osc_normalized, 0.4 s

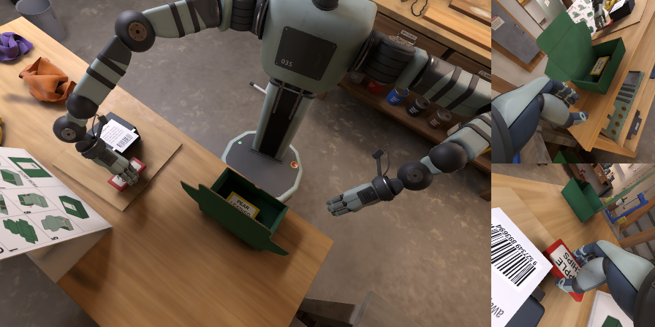R 550 -377 53, 0 -1 -100, 11 99 -1, 51, tips 14 13 105, 17 77 107, 3 75 105, -11 75 102. L 418 240 161, -1 -22 -98, -76 64 -13, 26, tips 13 -20 104, 17 -59 105, 4 -59 105, -10 -59 102. Base. Camera 740 19 805, -45 -8 -89, -37 92 11

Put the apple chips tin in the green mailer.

[0.014, 0.109, 0.251, -0.001, -0.004, -0.014, 0.10, 0.000, 0.000, 0.000, 0.000, 0.000, 0.000, 0.000, 0.000, 0.000, 0.000, 0.000, 0.000, -0.001, 0.002, 0.000, 0.000, 0.000, 0.000, 0.34, 0.000, 0.000, 0.000, 0.000, 0.000, 0.000, 0.000, 0.000, 0.000, 0.000, 0.000, 0.000, 0.000, 0.000, 0.000]
